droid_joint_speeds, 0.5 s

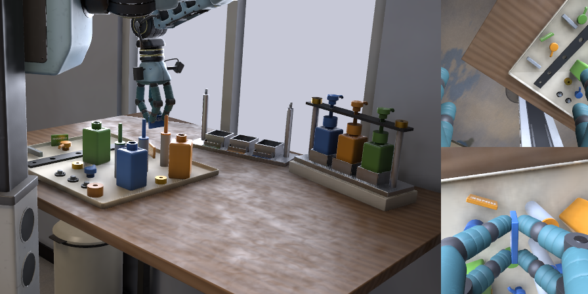R joints 104 48 -124 112 -89 72 14, 414 -222 120, -7 -11 -99, -68 -72 13, 1, tips 19 -8 131, 19 9 131, -19 9 131, -19 -9 131. L joints 114 38 -96 95 -71 97 -33, 472 145 355, 0 0 -100, 0 -100 0, 112, tips 19 66 131, 19 -66 131, -19 -66 131, -19 66 131. Torso joints 746. Base. Camera -1052 -500 478, 96 8 -28, 9 -99 6

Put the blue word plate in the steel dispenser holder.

[-0.01, 0.43, 0.00, -0.45, 0.03, -0.02, 0.20, 1.00, 0.000, 0.000, 0.000, 0.000, 0.000, 0.000, 0.000, 0.000, 0.000, 0.000, 0.000, 0.000, 0.00, 0.00, 0.00, 0.00, 0.00, 0.00, 0.00, 0.00, 0.000, 0.000, 0.000, 0.000, 0.000, 0.000, 0.000, 0.000, 0.000, 0.000, 0.000, 0.000, 0.000, 0.000, 0.000, 0.000]
